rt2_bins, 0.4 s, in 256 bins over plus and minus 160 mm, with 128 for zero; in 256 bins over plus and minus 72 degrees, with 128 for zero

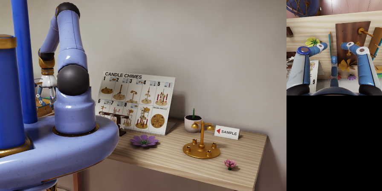R 114 516 143, 0 -1 -100, 4 100 -1, 42, tips 0 -29 147, 25 15 147, -25 15 147. Base. Camera -285 -985 598, 52 81 -27, 85 -53 1

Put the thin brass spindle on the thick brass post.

0 83 182 123 128 128 138 179 128 128 128 128 128 128 128 128 128 128 128 128
